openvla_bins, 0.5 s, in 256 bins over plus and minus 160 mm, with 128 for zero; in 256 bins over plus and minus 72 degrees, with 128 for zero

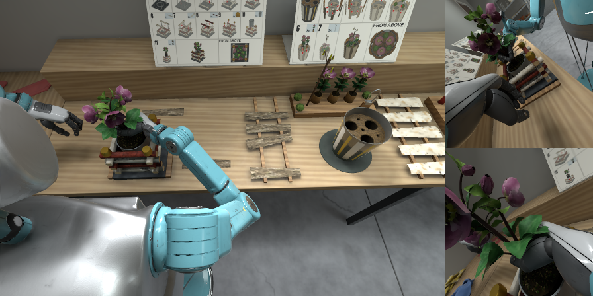R -336 -58 740, -95 28 9, -18 -80 57, 0, tips 15 38 124, 17 49 125, 6 45 62. L -508 -52 772, 0 51 86, -98 17 -10, 14, tips 16 -32 125, 21 -62 125, 4 -61 125. Base. Camera 787, -1 -51 -86

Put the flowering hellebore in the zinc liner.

128 133 137 128 128 128 0 128 129 127 128 128 128 128 128 128 128 128 128 128 128 128 37 128 128 128 128 128 128 128 128 128 128 128 128
